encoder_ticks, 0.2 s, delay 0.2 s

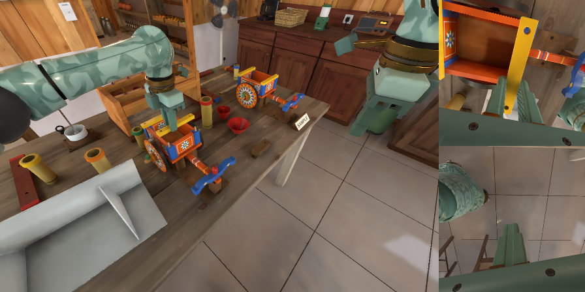R joints 128 57 -98 112 153 -123 39, 433 -268 329, 1 -1 -100, 87 -50 1, 0. L joints 101 23 -87 70 130 -117 42, 590 147 214, -1 1 -100, -70 -71 0, 17. Torso joints 291. Base. Head 0 45. Camera 167 0 549, 71 0 -71, 0 -100 0
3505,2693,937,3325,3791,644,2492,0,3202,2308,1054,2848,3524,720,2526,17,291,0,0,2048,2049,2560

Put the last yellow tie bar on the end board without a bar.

3505,2693,937,3325,3791,644,2491,0,3188,2301,1059,2831,3500,733,2507,0,291,0,0,2048,2048,2560
